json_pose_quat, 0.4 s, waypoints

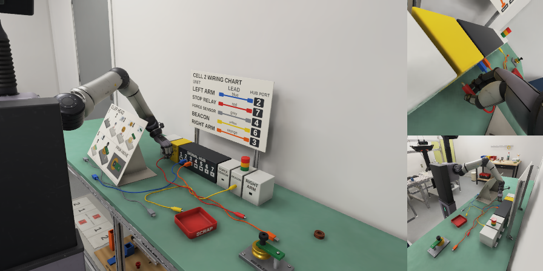R 233 -611 43, 3 -9 -100, -94 -33 0, 10, tips 13 26 104, 18 50 105, 3 47 105, -10 42 101. Base. Camera -904 -38 585, 78 -54 -32, -56 -83 4
{"arm": {"position": [0.233, -0.611, 0.043], "rotation": [0.028, 0.815, -0.578, 0.038], "gripper": 0.010, "thumb": [0.013, 0.026, 0.104], "index": [0.018, 0.050, 0.105], "middle": [0.003, 0.047, 0.105], "ring": [-0.010, 0.042, 0.101]}, "base": [0.000, 0.000, 0.000]}

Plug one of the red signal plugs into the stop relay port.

{"arm": {"position": [0.234, -0.620, 0.045], "rotation": [0.052, 0.826, -0.558, 0.062], "gripper": 0.000, "thumb": [0.014, 0.042, 0.099], "index": [0.017, 0.041, 0.102], "middle": [0.004, 0.041, 0.102]}}
